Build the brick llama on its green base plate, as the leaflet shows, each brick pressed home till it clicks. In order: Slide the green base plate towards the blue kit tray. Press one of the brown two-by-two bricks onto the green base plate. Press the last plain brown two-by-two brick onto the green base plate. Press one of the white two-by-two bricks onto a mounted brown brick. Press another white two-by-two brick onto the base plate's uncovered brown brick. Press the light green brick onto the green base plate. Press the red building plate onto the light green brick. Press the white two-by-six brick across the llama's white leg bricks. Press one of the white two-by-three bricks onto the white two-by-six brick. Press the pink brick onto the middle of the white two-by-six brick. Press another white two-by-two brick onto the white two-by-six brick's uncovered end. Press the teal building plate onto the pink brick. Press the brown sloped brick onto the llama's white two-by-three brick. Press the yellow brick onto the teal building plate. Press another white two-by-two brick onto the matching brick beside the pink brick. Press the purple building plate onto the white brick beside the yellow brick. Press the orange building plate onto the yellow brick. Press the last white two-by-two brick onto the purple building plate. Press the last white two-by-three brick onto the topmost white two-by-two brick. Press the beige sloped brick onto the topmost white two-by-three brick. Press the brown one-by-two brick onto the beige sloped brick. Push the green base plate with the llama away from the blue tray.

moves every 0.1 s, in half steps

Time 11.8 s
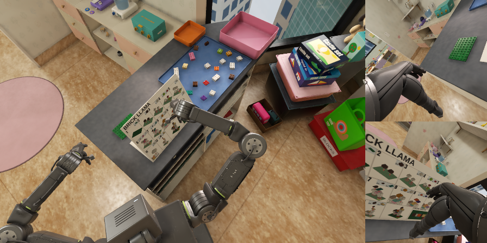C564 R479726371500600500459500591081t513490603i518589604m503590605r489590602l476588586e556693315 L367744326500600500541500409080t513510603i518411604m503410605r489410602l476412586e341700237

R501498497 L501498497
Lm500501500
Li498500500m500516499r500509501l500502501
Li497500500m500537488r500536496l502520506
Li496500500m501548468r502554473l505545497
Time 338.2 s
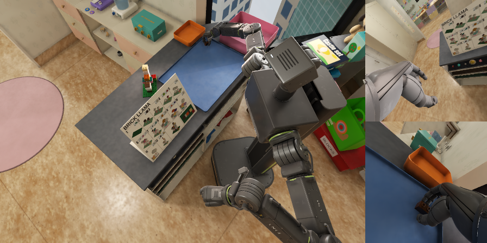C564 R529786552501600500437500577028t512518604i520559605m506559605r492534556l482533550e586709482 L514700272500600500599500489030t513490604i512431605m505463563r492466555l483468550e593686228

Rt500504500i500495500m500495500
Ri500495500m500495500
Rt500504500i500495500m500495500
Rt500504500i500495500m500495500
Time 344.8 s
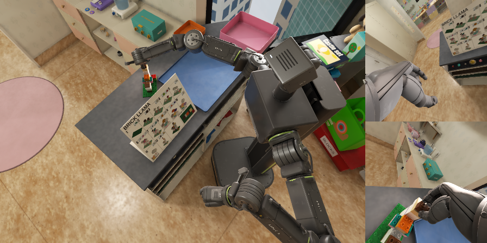C564 R427744465498600501491499600010t512526604i520549605m505549605r492535547l482535543e505683445 L514700271500600500599500489030t513490604i512431605m505463563r492466555l483468550e593686228

R503506501
hold
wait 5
R502498499
R503496501
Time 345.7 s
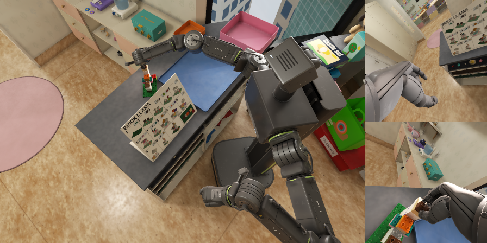C564 R427744465498600501492499600010t512526604i520549605m505549605r492535547l482535543e505683445 L514700271500600500599500489030t513490604i512431605m505463563r492466555l483468550e593686228

R503496501500496500500
R506496504500494500500
R505498502
R505500502
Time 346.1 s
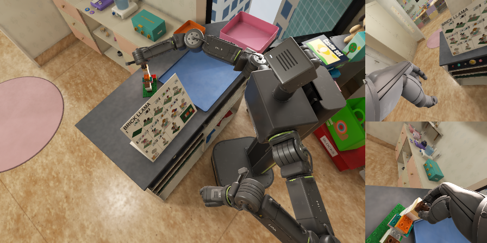C564 R427744466498600501489498599010t512526604i520549605m505549605r492535547l482535543e505683446 L514700271500600500599500489030t513490604i512431605m505463563r492466555l483468550e593686228

R503506501500498500500
R503510501
R503512501
R503512501
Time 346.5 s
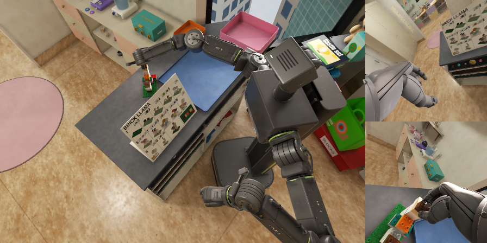C564 R427745465498600501488498599010t512526604i520549605m505549605r492535547l482535543e505683446 L514700271500600500599500489030t513490604i512431605m505463563r492466555l483468550e593686228

R503514501
hold
R503510501i498489496m500491497r500501500
hold
hold
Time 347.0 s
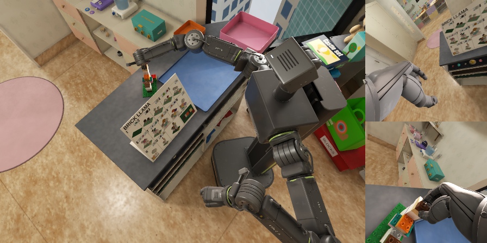C564 R427745465498600501488498599010t512526604i520549605m505549605r492536547l482535543e505684446 L514700271500600500599500489030t513490604i512431605m505463563r492466555l483468550e593686228

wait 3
R501504502t501510497i499494498m500495498
R501498502t501500500i500499500m500499500
Rt500499500i500501500m500501500
R503496501t500499500i500502500m500502500
R502480499t500499500i500503500m500503500
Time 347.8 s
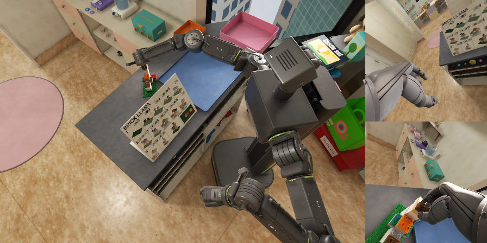C564 R427745466498600501488499599015t512523604i520550605m505550606r492536547l482535543e505683446 L514700271500600500599500489030t513490604i512431605m505463563r492466555l483468550e593686228

R506456498500498500500t500498500i500503500m500503500
R518420492500486500500t500492500i500509500m500510500r500500501l500500502e524444527
R534392483500470500500t500487500i500514500m500515500r500498505l500499503
R556386474502450499500i500514500m500514500r500499504l500498505
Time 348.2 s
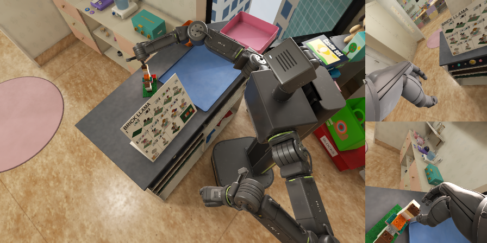C564 R430732464498600502478498598035t512515605i520561605m505562606r492535550l482534545e509676450 L514700271500600500599500489030t513490604i512431605m505463563r492466555l483468550e593687228

R571394463501434497500t500493500
R582410457499422498500t500498500r500500502l500500503
R584422453498418496500l501500501
R586428452498416496500r500500502l501500501
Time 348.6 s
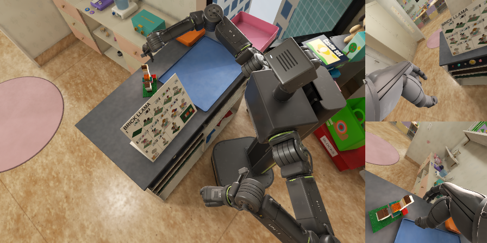C564 R443717457498600501439498579045t512511604i520568605m505568606r492534553l482533548e526668467 L514700272500600500599500489030t513490604i512431605m505463563r492466555l483468550e593687228

R588428452498416496500r500500502l501500501e594520569
R590426451498418496500e588526558
R590426451498426496500r500500502l500500501e576526546
R576438459498444496500e556518530
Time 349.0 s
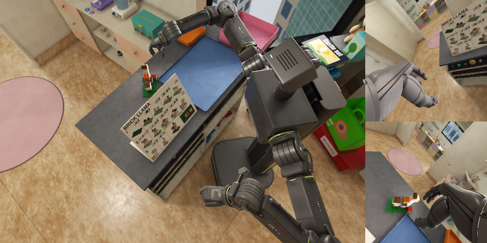C564 R458705448499600501410499544045t512511604i520568605m505568606r492534555l482533549e542672477 L514700272500600500599500489030t513490604i512431605m505463563r492466555l483468550e593687228

R558454469498462496500r500499501e539500516
R533474481
R516486491497490499500
hold
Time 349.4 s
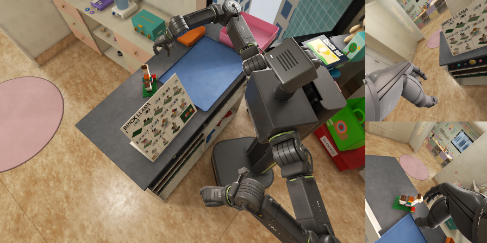C564 R463700445500600500405500532045t512511604i520568605m505568606r492534555l482533550e547673479 L514700271500600500599500489030t513490604i512431605m505463563r492466555l483468550e593687228

hold
hold
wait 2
Lt504498501i500497500
Lt526485499i501484498m499500512r500501504l500500501
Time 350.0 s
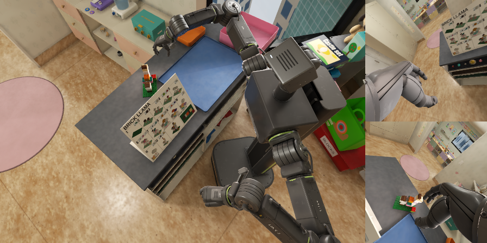C564 R463700445500600499405500532045t512511604i520568605m505568606r492534555l482533550e547673480 L514700272500600500599500489030t513490604i512431605m505463563r492466555l483468550e593687228

Lt543465488i505467491m498476538r499493529l500500511
Lt542447473i507459482m498432537r495458545l493482533
Lt517440462i507468483m499414514r494421529l486448532
Lt492451466i506482487m500432490r495421502l482432511
